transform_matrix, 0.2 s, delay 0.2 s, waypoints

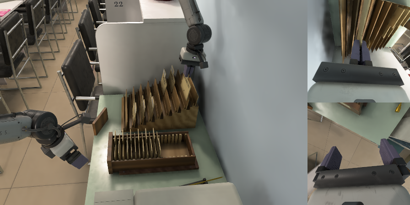R 275 11 197, 2 39 -92, 100 -5 0, 94. L 269 572 255, -11 -13 -99, -62 -77 17, 3. Base. Camera 800 -163 780, -56 56 -61, 70 71 1
right matrix: 0.051 0.999 0.017 0.275 0.920 -0.054 0.388 0.011 0.388 -0.004 -0.922 0.197; gripper: 0.094
left matrix: 0.780 -0.617 -0.106 0.269 -0.626 -0.769 -0.130 0.572 -0.002 0.168 -0.986 0.255; gripper: 0.003
base: 0.000 0.000 0.000

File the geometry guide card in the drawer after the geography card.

right matrix: 0.061 0.998 0.021 0.276 0.920 -0.064 0.387 0.011 0.388 -0.004 -0.922 0.197
left matrix: 0.779 -0.617 -0.110 0.299 -0.626 -0.768 -0.135 0.487 -0.001 0.174 -0.985 0.248; gripper: 0.000
